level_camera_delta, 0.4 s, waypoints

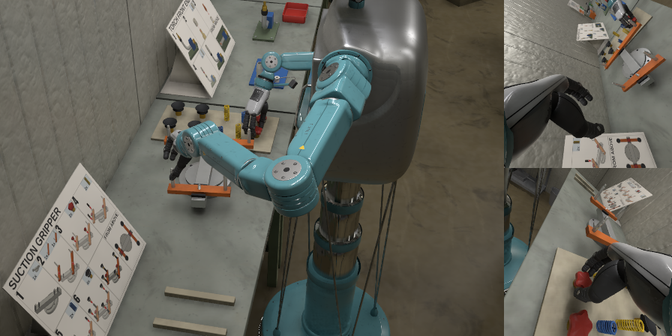R 28 1287 1797, 1 100 -1, -59 0 -81, 36, tips 15 21 125, 24 72 126, 6 72 126. L -189 1045 1302, -42 91 5, 19 15 -97, 53, tips 15 -13 124, 24 -80 126, 6 -81 126. Base. Camera 2167, 1 63 78, 100 -1 0

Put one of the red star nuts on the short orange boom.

R500488500500499502479t503538486i498480493m499481492 L500500500500500500499t500500500i500500500m500500500
